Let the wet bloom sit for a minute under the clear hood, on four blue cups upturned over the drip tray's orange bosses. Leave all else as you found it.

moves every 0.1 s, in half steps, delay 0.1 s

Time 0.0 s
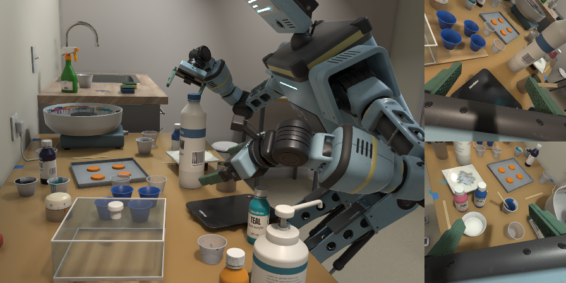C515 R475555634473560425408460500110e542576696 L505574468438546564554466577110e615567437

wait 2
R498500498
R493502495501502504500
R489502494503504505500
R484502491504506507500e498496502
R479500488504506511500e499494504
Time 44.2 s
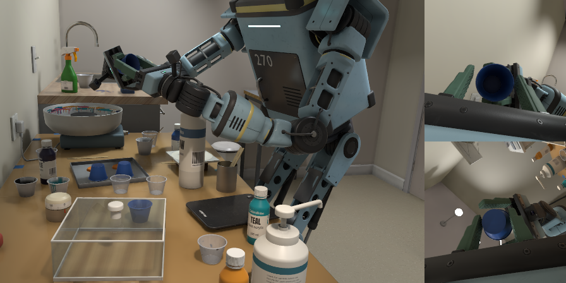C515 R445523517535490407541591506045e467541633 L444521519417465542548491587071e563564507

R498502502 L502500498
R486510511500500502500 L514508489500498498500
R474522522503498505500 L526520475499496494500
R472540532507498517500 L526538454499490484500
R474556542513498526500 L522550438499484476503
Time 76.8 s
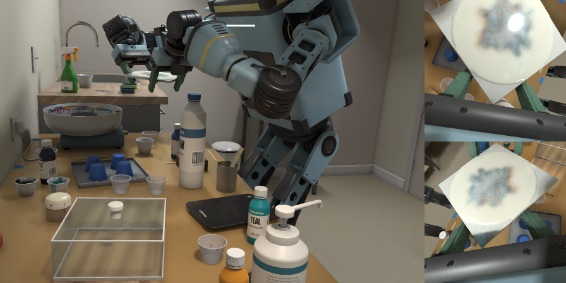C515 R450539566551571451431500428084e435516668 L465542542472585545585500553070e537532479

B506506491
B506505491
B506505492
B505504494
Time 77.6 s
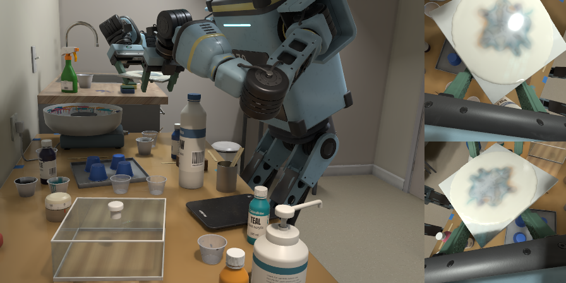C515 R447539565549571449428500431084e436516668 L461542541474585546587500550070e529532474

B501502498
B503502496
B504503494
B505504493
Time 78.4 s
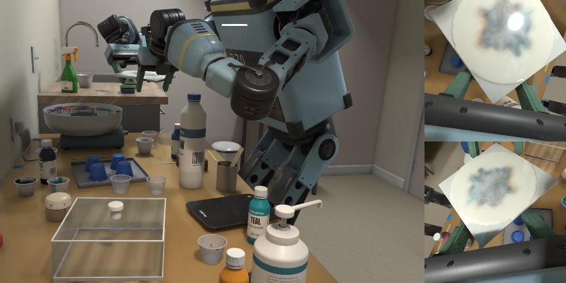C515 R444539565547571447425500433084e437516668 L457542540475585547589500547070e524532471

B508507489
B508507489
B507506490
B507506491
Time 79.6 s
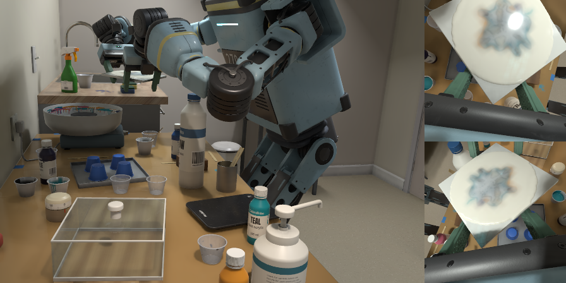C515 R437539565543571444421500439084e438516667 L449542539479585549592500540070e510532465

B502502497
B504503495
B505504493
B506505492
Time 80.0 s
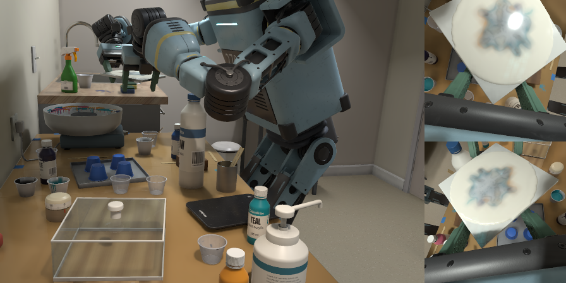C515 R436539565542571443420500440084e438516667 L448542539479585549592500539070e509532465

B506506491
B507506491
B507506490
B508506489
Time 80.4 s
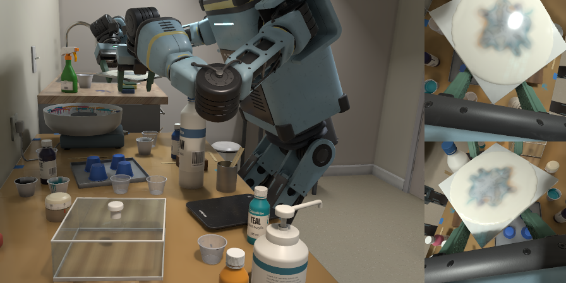C515 R434539564541571442419500442084e438516667 L445542538480585550593500537070e504532463

B508506489
B508506490
B507506490
B506506491
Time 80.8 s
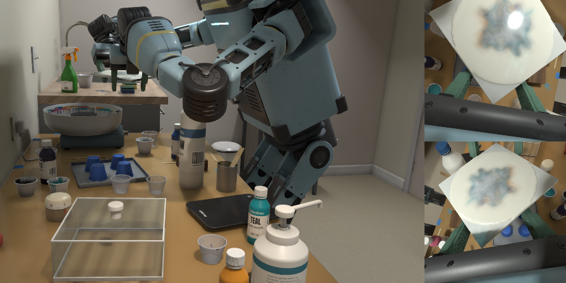C515 R431539564539571441417500445084e438516667 L440542538482585550594500534070e497532460

B506505492
B505504493
B504503494
B503502496
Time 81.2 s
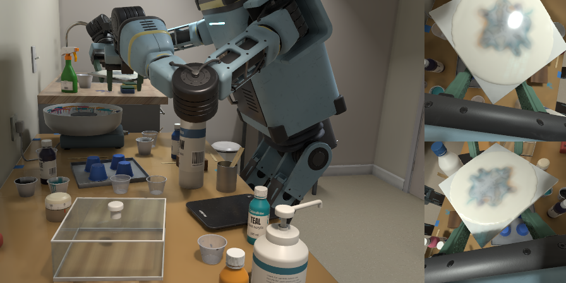C515 R429539564538571440415500447084e439516667 L438542538483585551595500531070e492532459

B502502498
B501501499
B502502497
B503503494
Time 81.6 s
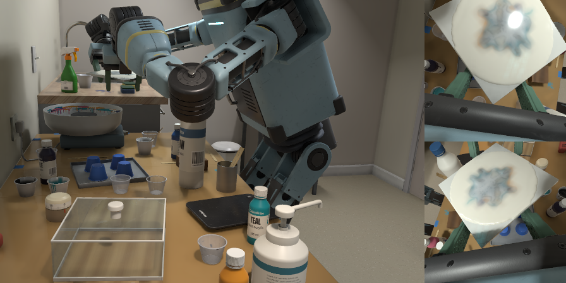C515 R428539564537571440415500447084e439516667 L437542537484585551595500531070e490532458

B505504493
B504503494
hold
hold
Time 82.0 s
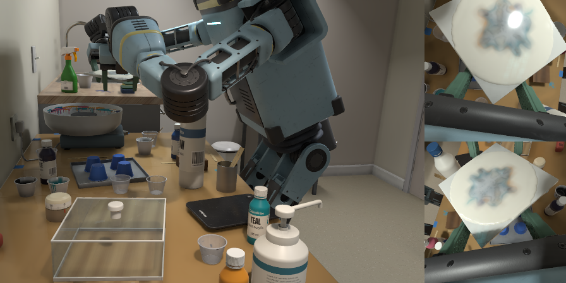C515 R426539564536571439414500449084e439516667 L435542537485585551596500529070e487532457

hold
hold
hold
hold
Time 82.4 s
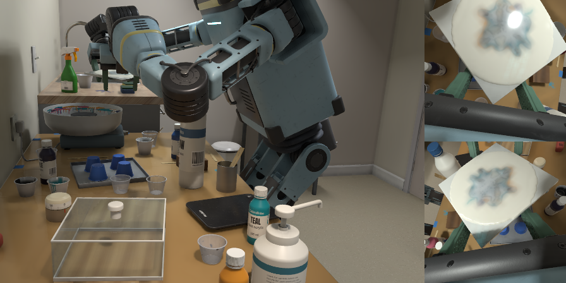C515 R427539565536571439414500449084e439516667 L435542538485585551596500529070e487532457

hold
R504516497500504500500 L494512501500504500500
R505534497500510500500 L489528498500510500500
R505550497500516500500 L485546499500516500500
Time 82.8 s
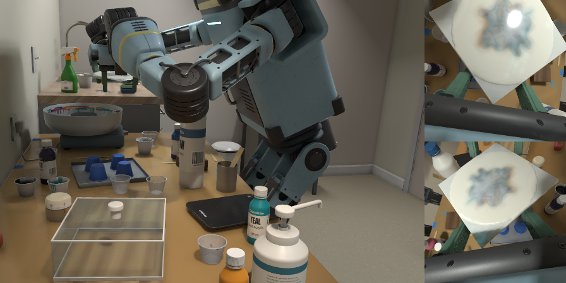C515 R427541565534571438413500451084e440516667 L434544537486585551597500526070e487532458

R507562496500520500500 L482558500500520502500
R509576496500524500500 L477570498500524502500
R509582496500528500500 L473578499500528500500
R509586494500528500500 L472582502500528500500
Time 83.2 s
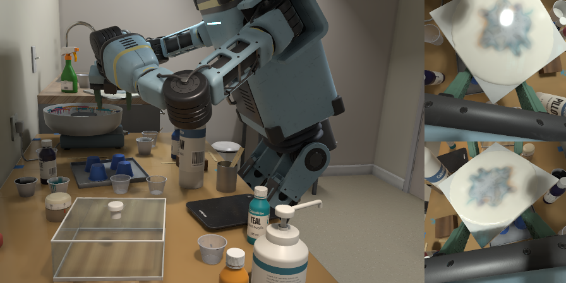C515 R427555565523571433405500468084e444521672 L430558536495585553600500509070e488536459

R511586492500528500500 L474580503500528502500
R513588491500528500500 L474582505502530502500
R512584489500528500500 L474582505502528502500
R512584489500526500500e522538496 L473580505500526502500
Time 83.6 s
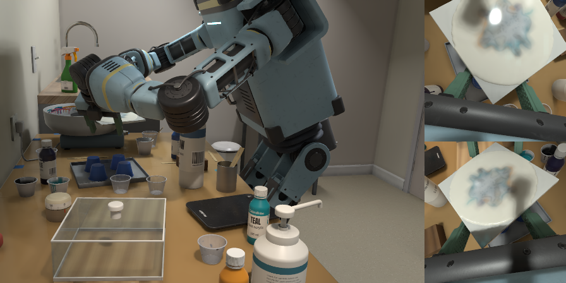C515 R428573564506571430400500491084e450529675 L425576535508585553599499485070e486539465

R512582487498524500500e521540492 L475578507500526502500
R507574486498518500500 L475568507500520502500
R503564483500512500500 L476558505500514500500
R497548484500506500500 L480542502
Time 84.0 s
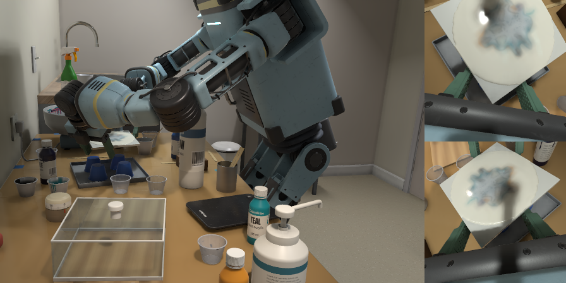C515 R429589563493571430400500510084e455537675 L420593535518585550594500467070e481541475

R495534485 L484528503500502502500
R498516488 L491512506
hold
hold
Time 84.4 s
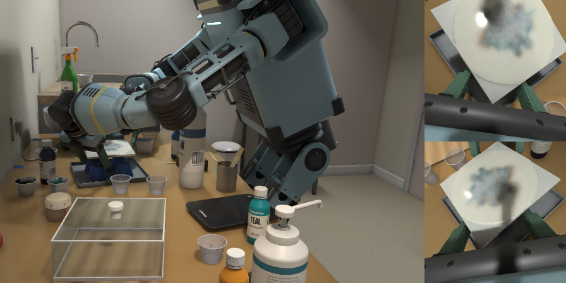C515 R427595562491571430401500512084e456541672 L418598534519585549593500464070e478541480

hold
R506514489500494500500 L501510504502494500500
R505526485 L502520502
R507526484498494500500 L502522502502494500500
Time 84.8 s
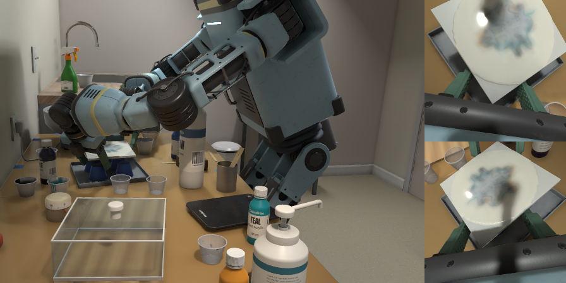C515 R427597561492571430401500511084e456541672 L418600533518585549594500465070e479542479

R506522489498494500500 L501518504
R506520491 L499514506
R506518491 L498512509
R506516491 L498512509
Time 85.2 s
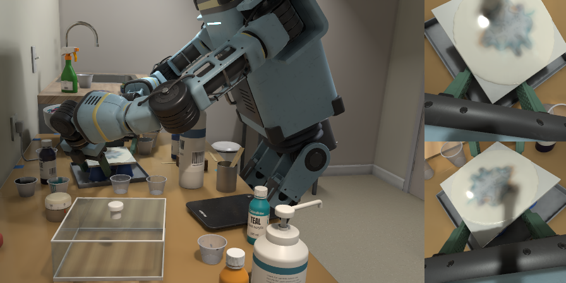C515 R427601561493571430401500510084e456543670 L418605532518585550594500467070e480543480

R507514495 L497510507
R509506506 L495504497
R510494520 L491490484
R507472537 L487462466
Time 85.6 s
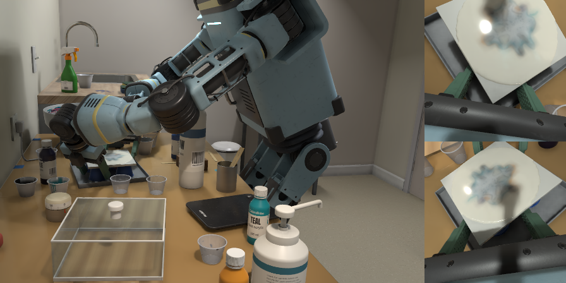C515 R428603562494570429400500509084e457544670 L418606532518585550594500467070e480544481

R507448547e504458550 L491442455500494500490
R504426552e503446558 L508438439500484500500
R505414554e508442560 L526446426500474500500
R506406550e511440557 L537458419502468502500
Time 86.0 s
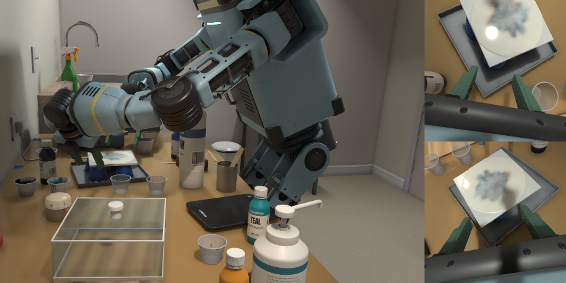C515 R430590572494571429400500509084e458535680 L418594520513585552597500475060e482540472

R505402546e512438551 L541468420502464502500
R503404546 L542476422502462502500
R503410548 L542476424502462502500
R505436558 L542476424504462501500
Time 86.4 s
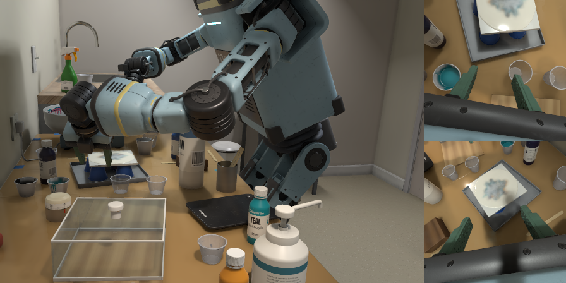C515 R431569583494571430400500509084e461522692 L427587503496584554600503503060e500539452

R507466564 L540474423504462501500
R504500552 L540476425502464502500
R503522536 L540476423502464500500
R502522518 L542476422502462500500
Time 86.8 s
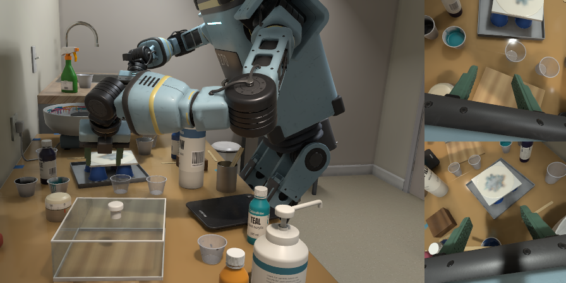C515 R432564595494571429400500509084e469512701 L436581486480583552595504531060e519534439

L541476420502462502500
L542476422502464502500
L541476420502464502500
L541476420502462502500
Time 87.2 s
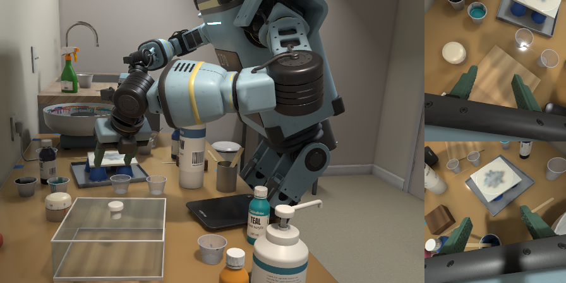C515 R432565596494570429400500509084e470512702 L446576469464582545582504557060e538521431

L540480425502462502500
L532484437502464502500
L524488448502462502500
L518494460502462502500
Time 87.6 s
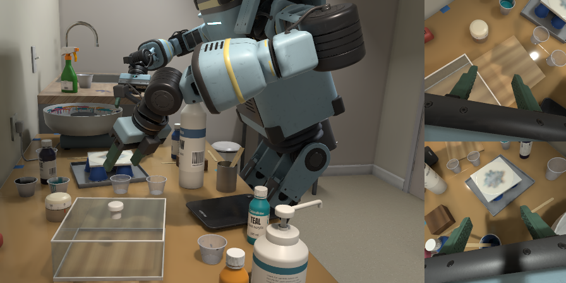C515 R432565596494571429400500509084e470512702 L453571454451580534563505578060e550501427

L516498466502464502500
L514498469502464500500
L513500473502462500500
L511500475502462502500
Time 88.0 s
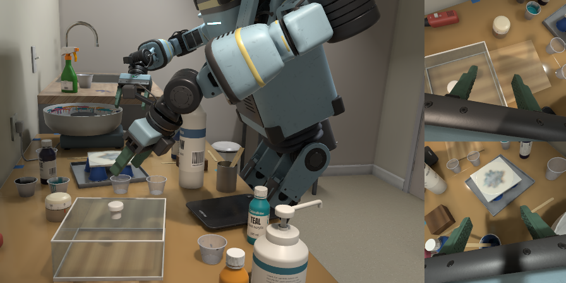C515 R432566596494571429400500509084e470512702 L457570446443580520538504592060e553488427

L510500478502462502500
L510500478502462502500e515502503
L507500476502462502500
L507500476502462502500
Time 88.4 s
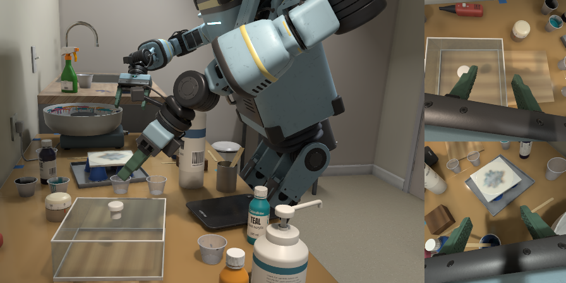C515 R432565596494571429400500509084e470512702 L459570441438578504510503599060e555484428

L511502475502462500500
L511500475502462500500
L511500475500462502500
L513502475500462502500
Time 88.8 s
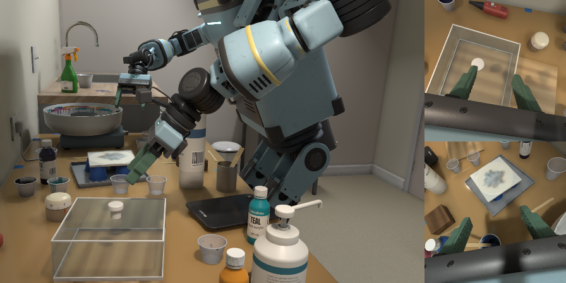C515 R432566596494571429400500509084e470512702 L462570435438578487481502598060e558485428

L513502475502462502500
L512500477502466502500
L511500482502472500500
L506500489500484500500
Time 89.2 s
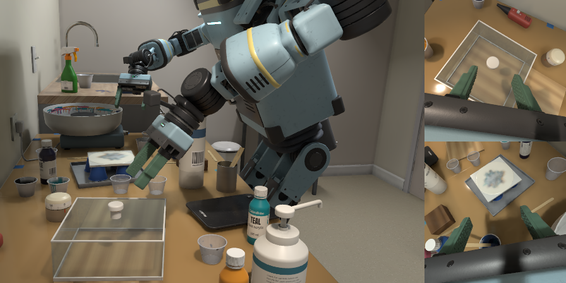C515 R432566596494571429400500509084e470512702 L465570430442577472456500590060e558487428

hold
hold
hold
L491512496
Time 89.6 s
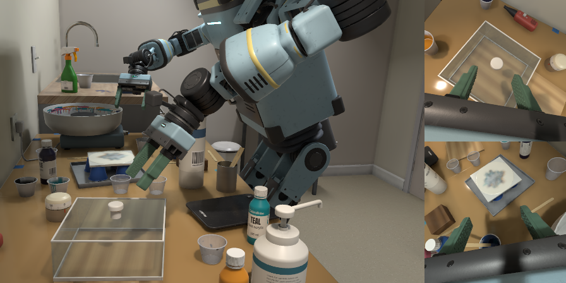C515 R432566596494571429400500509084e470512702 L465570429443576469452500588060e558487428

L480524492
L475532489
L473534487500500500497
L471534487
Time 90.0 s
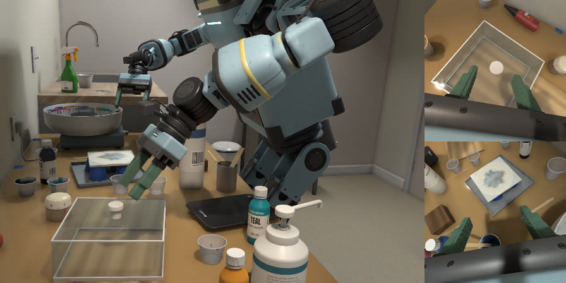C515 R432566596494571429400500509084e470512702 L461576427444577469452500588060e555492427

L473534489500500500497
L478530490
L480524492500500500497
L489514494
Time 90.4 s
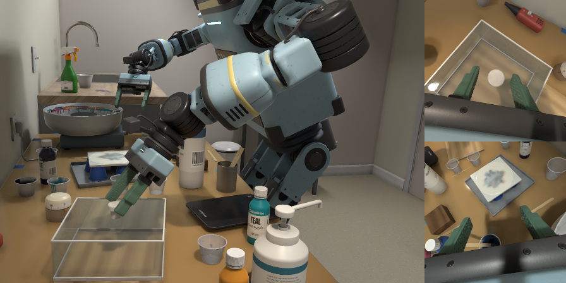C515 R432566596494571429400500509084e470512702 L455583425444577469452500588051e551500427

L496506499500500500497
hold
L500500500500500500497
hold
